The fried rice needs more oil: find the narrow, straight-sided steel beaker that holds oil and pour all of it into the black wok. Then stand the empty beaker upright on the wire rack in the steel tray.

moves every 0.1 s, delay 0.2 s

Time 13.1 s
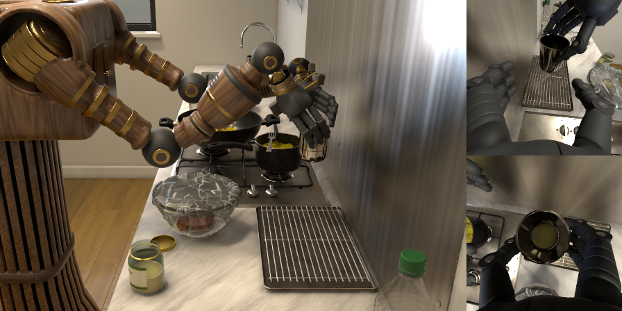C522 R553597540552584514527500404064t500457645i523535646m500539647r477534646e456605528 L556595569506538408400500493096t500557645i523444647m500444647r477444647e468589626

R505495512501499499500
R502497506
hold
hold
hold
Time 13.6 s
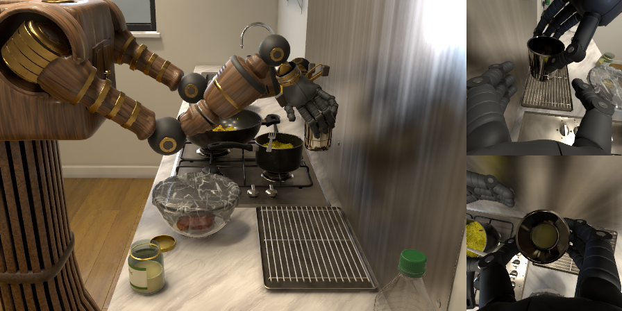C522 R556595548553584515527500404064t500457645i523535646m500539647r477534646e459599536 L556595569506538408400500493096t500557645i523444647m500444647r477444647e468589626

hold
hold
hold
hold
L500501494t500496500i500504500m500504500r500504500
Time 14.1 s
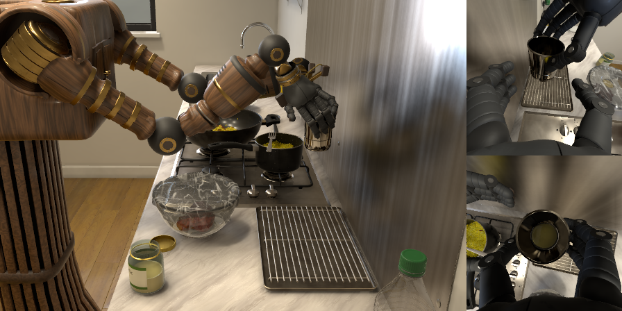C522 R556595548553584515527500404064t500457645i523535646m500539647r477534646e459599536 L556595569506538408400500493096t500557645i523444647m500444647r477444647e468589626

L501504485t500491500
L501508473t500497500i500503500m500503500r500503500
L501511465500499500500t500494500i500503500m500503500r500503500
L502511467t500486500i500508501m500508501r500508501
L501509474t500497500i500505500m500505500r500505500
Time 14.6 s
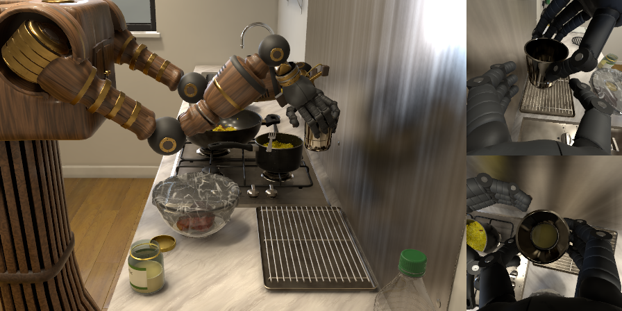C522 R556595548553584515527500404064t500457645i523535646m500539647r477534646e459599536 L557599558506537407400500493087t500552645i523447647m500447647r477447647e468588619

L500505484t500494500i500511500m500511500r500511500
L500503493t500496500i500511500m500511500r500511500
Lt500495500i500511500m500511500r500511500
Lt500494500i500505500m500505500r500505500
Lt500504500i500501500m500500499r500500499
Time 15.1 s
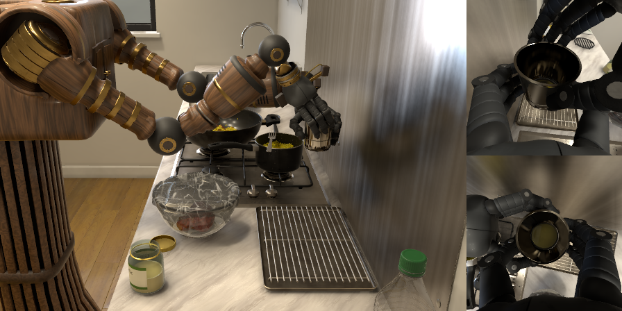C522 R556595548553584515527500404064t500457645i523535646m500539647r477534646e459599536 L558602550507537408400500493067t500544645i523461647m500460647r477460647e469586615

Lt500489499i500506499m500507499r500507499
Lt500476496i500514498m500514498r500514498
Lt500466491i500518496m500519497r500519497
hold
Lt500465490i500521496m500522496r500522496
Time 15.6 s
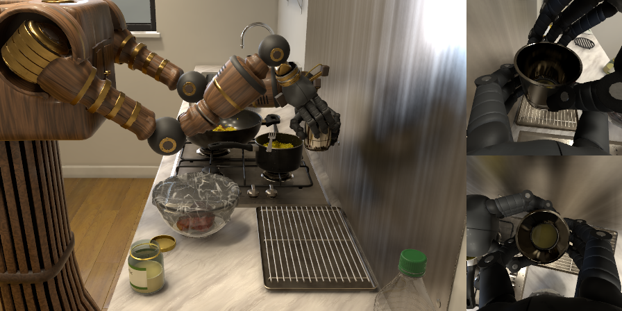C522 R556595548553584515527500404064t500457645i523535646m500539647r477533646e459599536 L558602550507537408400500493065t500543645i523463647m500461647r477462647e469586615

hold
hold
hold
L499498501
hold
